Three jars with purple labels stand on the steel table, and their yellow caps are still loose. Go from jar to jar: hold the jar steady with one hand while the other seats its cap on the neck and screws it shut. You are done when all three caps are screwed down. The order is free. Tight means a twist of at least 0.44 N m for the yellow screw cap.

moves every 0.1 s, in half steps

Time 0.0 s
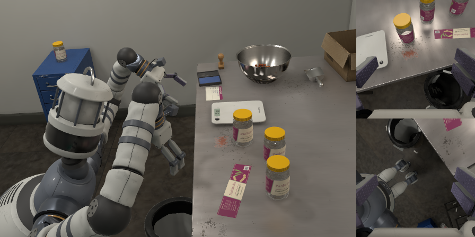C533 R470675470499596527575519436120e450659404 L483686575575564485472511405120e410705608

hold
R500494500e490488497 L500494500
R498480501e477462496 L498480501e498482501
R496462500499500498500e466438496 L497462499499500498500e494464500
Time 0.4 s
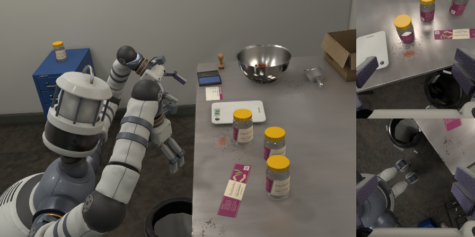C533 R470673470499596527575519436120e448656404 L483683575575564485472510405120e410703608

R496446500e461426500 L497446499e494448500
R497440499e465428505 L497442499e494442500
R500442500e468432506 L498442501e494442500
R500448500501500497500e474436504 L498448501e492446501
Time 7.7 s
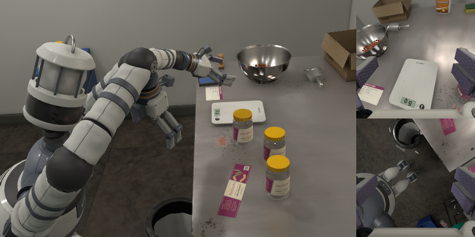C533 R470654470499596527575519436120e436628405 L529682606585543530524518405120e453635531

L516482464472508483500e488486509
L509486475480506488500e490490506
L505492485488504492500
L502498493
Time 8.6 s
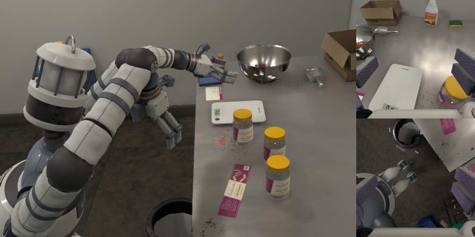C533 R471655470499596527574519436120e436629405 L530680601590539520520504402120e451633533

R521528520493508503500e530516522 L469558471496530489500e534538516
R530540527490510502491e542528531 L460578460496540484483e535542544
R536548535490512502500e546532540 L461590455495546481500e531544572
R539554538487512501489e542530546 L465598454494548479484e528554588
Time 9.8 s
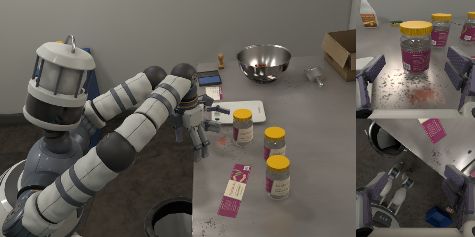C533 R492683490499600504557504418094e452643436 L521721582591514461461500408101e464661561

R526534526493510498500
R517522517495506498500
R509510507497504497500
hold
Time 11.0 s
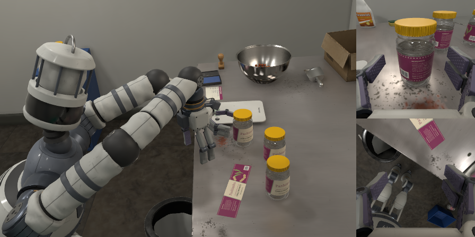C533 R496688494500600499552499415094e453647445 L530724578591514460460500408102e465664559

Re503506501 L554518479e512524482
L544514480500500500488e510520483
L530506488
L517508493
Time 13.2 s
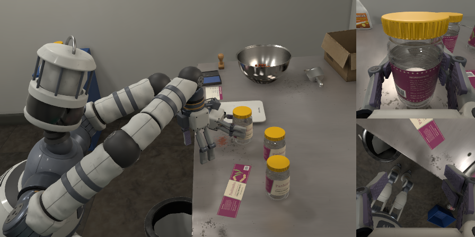C533 R496688494500600499552499415094e453648445 L539723571591514460460500408068e467664554

L461482423500510500500e499462453
L451490403500514500500e501470444
L446496390500516500500e499472442
L442500385500518500500e497476443
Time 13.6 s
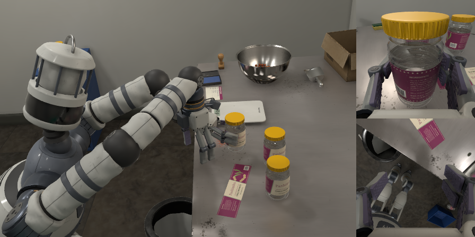C533 R496688494500600499552499415094e453647445 L529720554588514454454500411068e466657544

L442498385500518500500e494478442
L442496385498518501500e491476450
L442500385498516501500e487472467
L442498385499516498500e485472463
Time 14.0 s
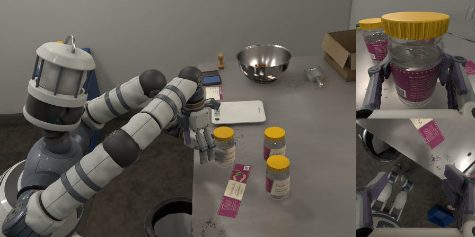C533 R496688494500600499552499415094e453647445 L518720532583514446445500416068e464651533

L440498386500518500500e486478458
L439498384498518501500e485478467
L439496384498518501500e483478474
L442500392500516500500e487482488
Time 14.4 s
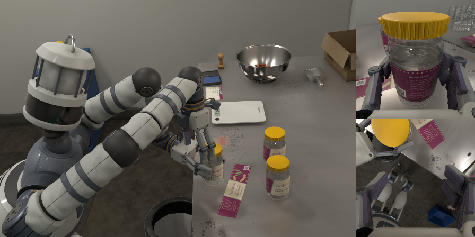C533 R496689494500600499552499415094e453647445 L506719509577514438438500422068e461646527

L448498402500516500500
L462498425500512500500
L474500450498510501500e496496491
L487500473e500498506
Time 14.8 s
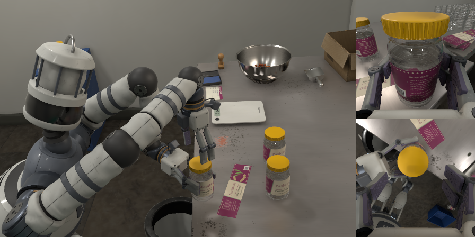C533 R496688494500600499552499415094e453647445 L498719495573515433432500426068e459644523

hold
hold
hold
R502510499
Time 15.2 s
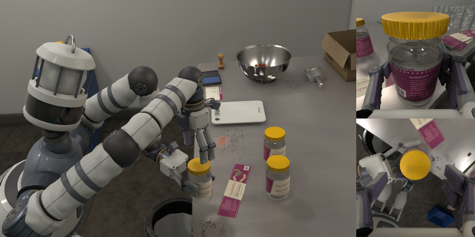C533 R496689494500600499552499415094e453647445 L497719493572514432431499428068e459644524

R502522499500500500497
R501538497
R501548497
R502550499502500499494
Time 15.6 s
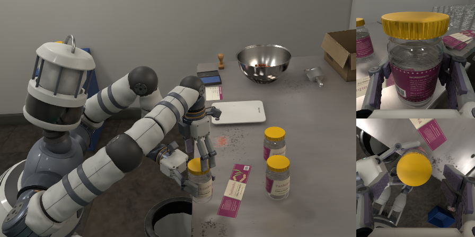C533 R496695494500600499552499415091e455649442 L497719493572514432431499428068e459644524

R502546499502500499493
R502534499
R500522500501500502474
R498510501
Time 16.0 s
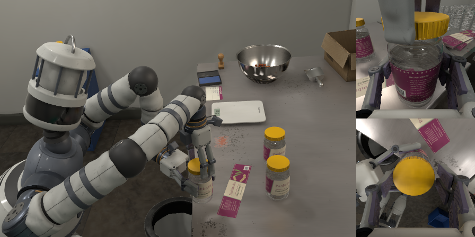C533 R496702494500600501552501415067e456651439 L497720493571515432431499428068e459644524

hold
L499496503
R501504497497504499500
R501504497497528499500
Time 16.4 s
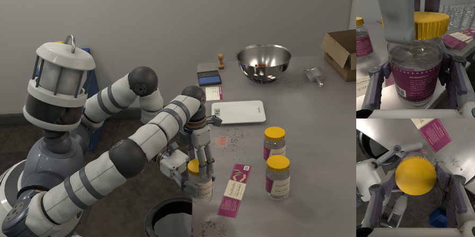C533 R496702494500600501550501414066e456651439 L497720493571515431431499428068e459644524

R503506497497556499500
R503506497498586501500
R501506497498608501500
R501506497497620499500e493490505
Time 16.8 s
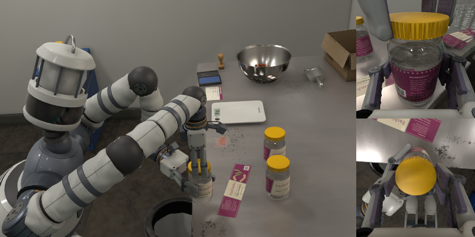C533 R496703494499600501491501400066e455649440 L497720493571515432431499428068e459644524

R501506497497622499500
R501506497498622501500
R501506497498622501500
R501504497497624499500
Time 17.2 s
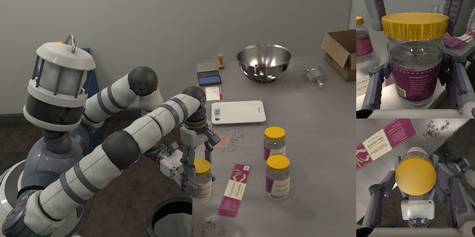C533 R496703494499600501427500432066e453646442 L497720493571515432431499428068e459644524

R501506497497620499500
R502506499497622499500e490492508
R502506499499622498500
R502506499499622498500
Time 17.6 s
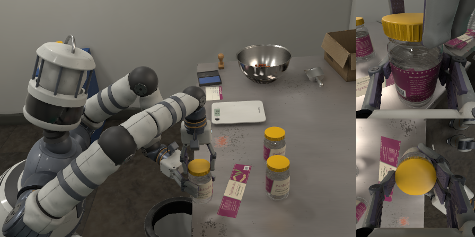C533 R496703494499600500400499508066e451644444 L497720493571515432431500428068e460644524

R501506497499622498500e494492507
R502506499499622498500
R504506499499622498500e500500500
R504506499499622498500e502502499
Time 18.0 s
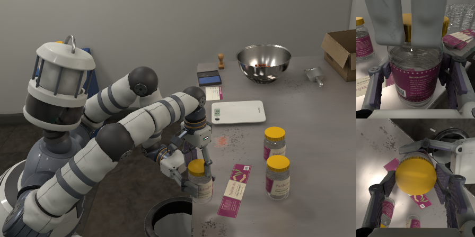C533 R496703494499600500447500585066e450643445 L497720493571515432431499428068e460644524

R503506497499622498500e501500497
R503506497499620498500e501500497
R501504497499616498500
R502506499499606498500e502500499
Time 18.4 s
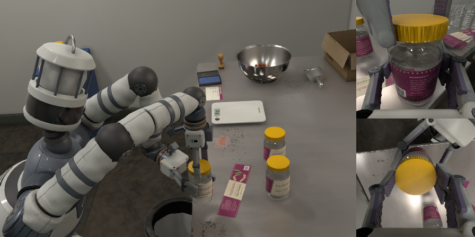C533 R496703494500600500524500597066e450642445 L497720493571515432431500428068e459644524

R502506499499596498500
R504506499500584500500e504504499
R503506497500572500500e505504496
R503504497499560498500
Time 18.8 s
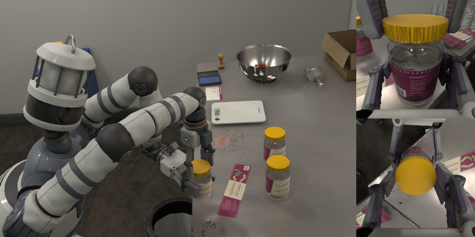C533 R496703494499600500567500574066e450643445 L497720493571515431431500428068e459644524

R503504497499550498500
R504506499499540498500
R504504499499532498500e502502499
R504504499499524498500
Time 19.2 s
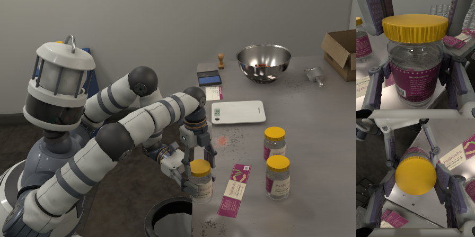C533 R496703494499600500585501553066e450642445 L497720493570515430430500429068e459644524

R504504499499516498500e506506493
R504504499499510498500
hold
L499496503499494498500
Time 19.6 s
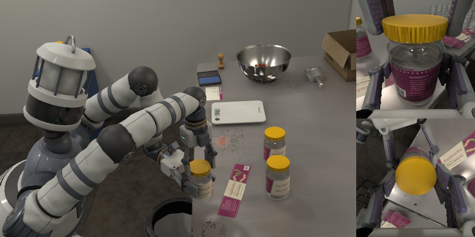C533 R496703494499600500586501550066e450643444 L497720493570515430429500429068e459644524

hold
L499494503
R504504499499508498527
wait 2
R504504499499506498500
R502504499
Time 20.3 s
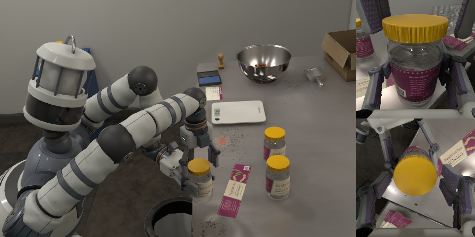C533 R496704494500600500587500549093e451643444 L497719493572514432431500427068e459644524

hold
hold
hold
R500492500
R500478500
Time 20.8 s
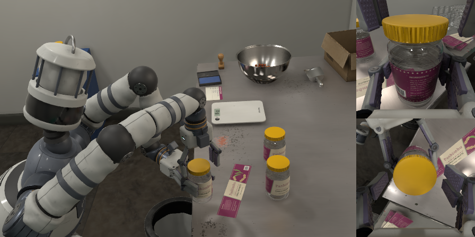C533 R496704494500600500588500548093e450643444 L497719493572514432431500427068e459644524

R500458500500488500500
R500438500500464500500
R500434500500434500500 L503500507
R500446500500404500500 L511500522500498500500
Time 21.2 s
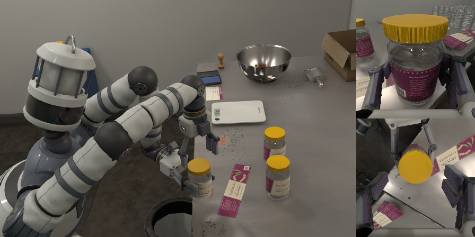C533 R496694494500600500579500561093e449642446 L497719493572514432431500427068e459644524

R499466503500384500500 L524502544500494500500
R500484500498376501500e511514500 L538502569500490500500
R500496500498374501500 L548502589500488500500
R502502499498376501500 L553502602500486500500e507506549
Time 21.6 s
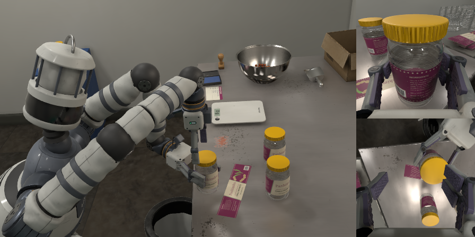C533 R496688494500600500513500599093e450644446 L502719503574514435434500425068e461645532

R500502500500376500500 L555502605500486500500e506510547
R500500500500378500500 L555500605500486500500e503510546
R500500500500376500500 L557500606500484500500e502510549
R500502500500378500500 L557502606502484499500e502514549
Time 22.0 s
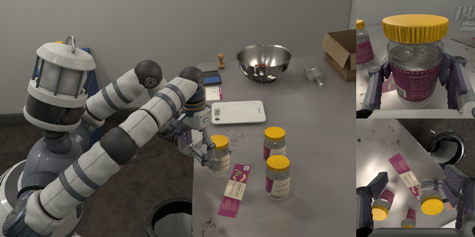C533 R496688494500600500433500574093e452646445 L513720524579514441440499420068e462647542

R500500500500378500500 L555502607502484499500e502516549
R500500500500376500500 L555502607500484500500e503520546
R501500502500378500500 L555502605500484500500e502520542
R500502500500378500500 L556502605500484500500e502526542
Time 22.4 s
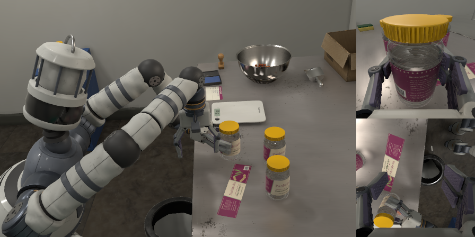C533 R496688494500600500400500498093e453647444 L525720545585514449448500414068e462651552

R500502500500378500500 L555502605500484500500e502530542
R500500500500378500500 L554502603500484500500e501532540
R500498500500376500500 L548508593502486499500e501534536
R500502500500376500500 L538518573502488499500e505540528
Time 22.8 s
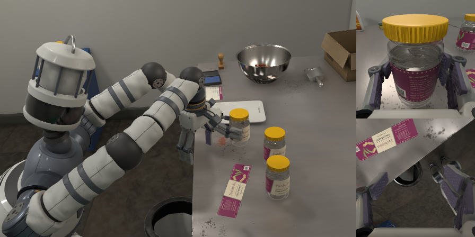C533 R496689494500600500443500418093e454649444 L537721567589514457457500410068e463658560

R500500500500376500500 L525522546
R498502501500376500500 L511530522500494500500
R500498500500388500500 L505524507
R500500500500414500500 L502516499
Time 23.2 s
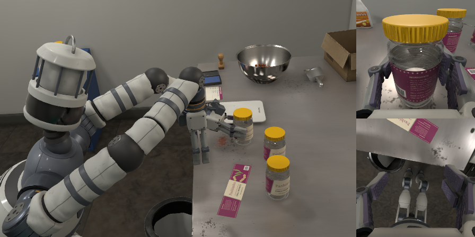C533 R496688494500600500523500403093e455650444 L540726574591514461460500408068e464664563

R500500500500444500500 L501508497
hold
L500502500
R500500500500500500500
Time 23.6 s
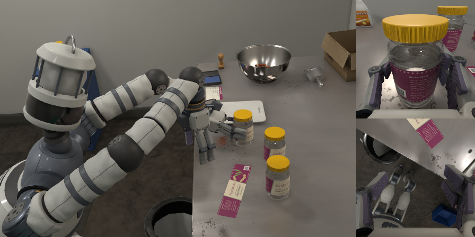C533 R496688494500600500547500412093e455651444 L540727574591514461460500408068e464665563

hold
hold
L500502500500500500534
hold
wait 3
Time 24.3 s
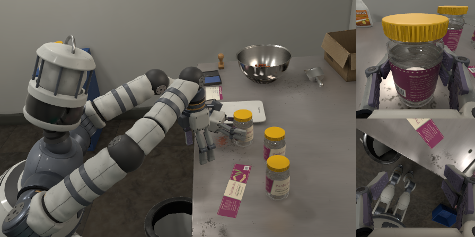C533 R496689494500600500547500412093e455651444 L540728574591514461460500408083e464665564

hold
hold
hold
L498498501
L489494504
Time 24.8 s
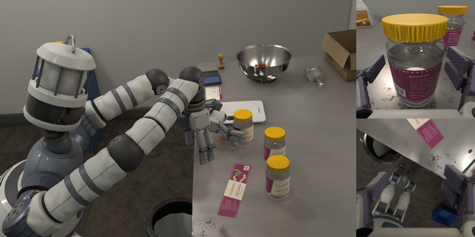C533 R496688494500600500547500412093e455651444 L540727574591514461460500408102e464665564

L474490510
L452484519
L434476528e481468516
L427464529e477460513
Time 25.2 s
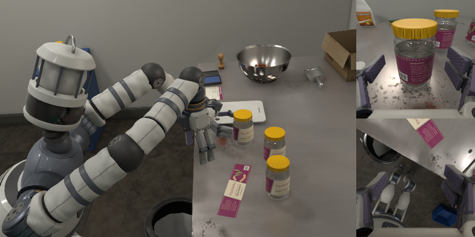C533 R496688494500600500547500412093e455650444 L529723578591514461461500408102e461660566

L436452523e476452505
L459434505
L486412486
L512404465e476426451
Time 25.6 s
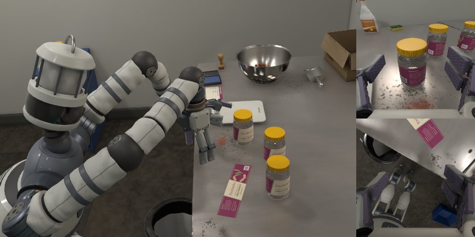C533 R496688494500600500547500412093e455650444 L522712579591514461461500408102e456649564

L532410451500500500500e482436438
L552432436500498500500e492454432
L565458425500496500500e502474435
L574484415500494500500e514492432
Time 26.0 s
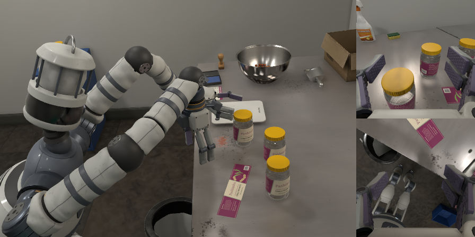C533 R496688494500600500547500412093e455650444 L533697565592515463463500407102e454639551

L577500412500492500500e518504432
L576506410500492500500e521512434
L570508416500492500500e520518441
L555506433e513514452
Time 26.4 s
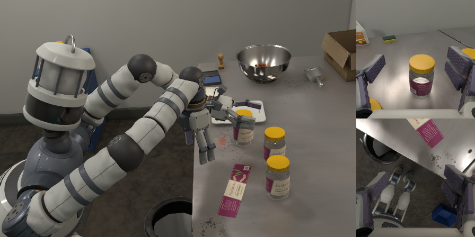C533 R496688494500600500547500412093e455650444 L548698548593514467467500406102e458640539

L538506455500496500500
L519502477
hold
hold
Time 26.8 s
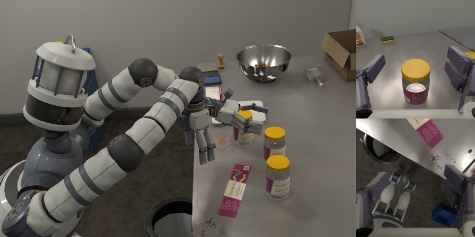C533 R496688494500600500547500412093e455650444 L551699544594514468468500405102e459642534

hold
L504510500
L508522499
L517540495
L522554491
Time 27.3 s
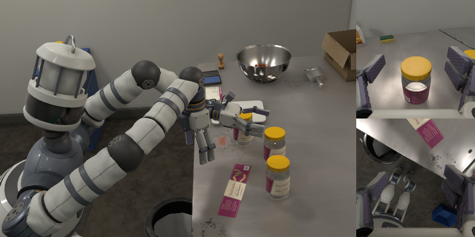C533 R496688494500600500547500412093e455650444 L553703543594514468468500405102e461645535

L527566492500498500500
L527570492e531562496
L527570492
L526568490500500500492
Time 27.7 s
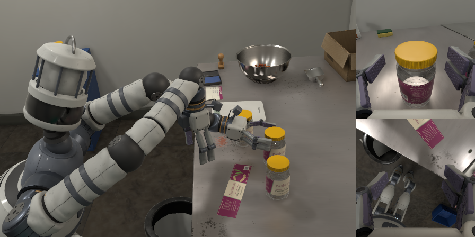C533 R496689494500600500547500412093e455651444 L559716541594514469469500405102e467657535

L523560493
L519550495500500500488
L512534497
L507520497
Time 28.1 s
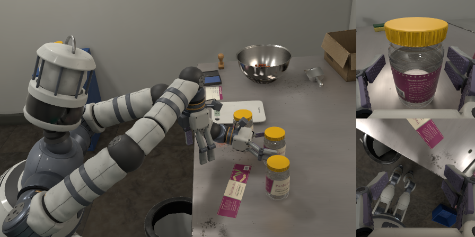C533 R496688494500600500547500412093e455651444 L563726540594514469468500405098e470667537

hold
hold
hold
L500500500500500500468
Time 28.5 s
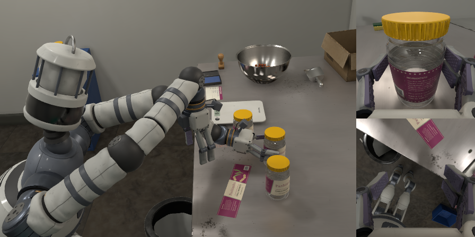C533 R496688494500600500547500412093e455651444 L563727540594514469468500405090e470668537

hold
hold
hold
hold
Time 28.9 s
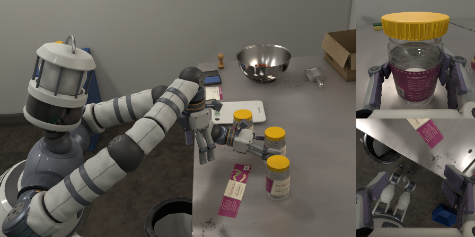C533 R496688494500600500547500412093e455651444 L563727540594514469468500405067e470668537

hold
R505500496 L500496500
R511500489 L500488500
R515500483 L493476494
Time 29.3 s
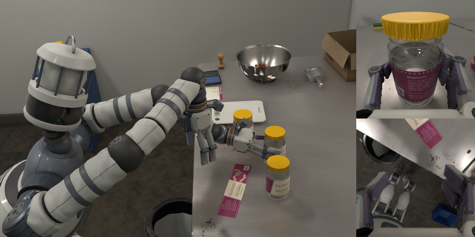C533 R497688493500600500547500412093e455651444 L563726540594514469468500405067e470667537

R517502478 L484470487500502500500
R516502481 L467472470500508500500e489464478
R514500486e504508494 L452478455500512500500
R508500493 L433486438500514500500
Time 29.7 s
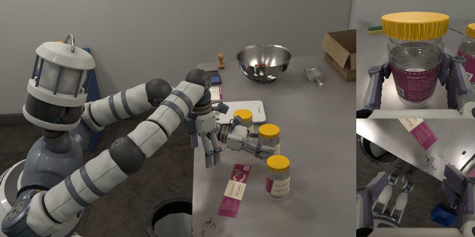C533 R500688489500600500547500412093e456651443 L557721535593514465465500406067e468659533

L419498427500518500500
L415496422499520498500
L413498422499522498500e484474465
L413500421500520500500e484474476
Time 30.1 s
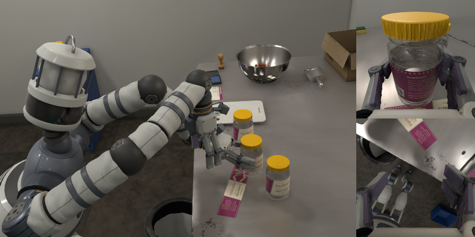C533 R500689489499600500547500412093e456652443 L538720519588514454453500412067e465653526

L413500421500520500500e485474489
R500498500 L415498422500520500500e484474493
L413500421498522501500e488480503
L413500421500522500500e488482496
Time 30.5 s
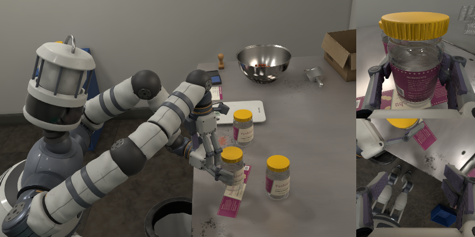C533 R500689489500600500547500412093e456652443 L523720506582514445445500417067e461647524

L412498423500522500500
L417500427500520500500e491490495
L427498436497518499500e496492501
L447498452497514499500
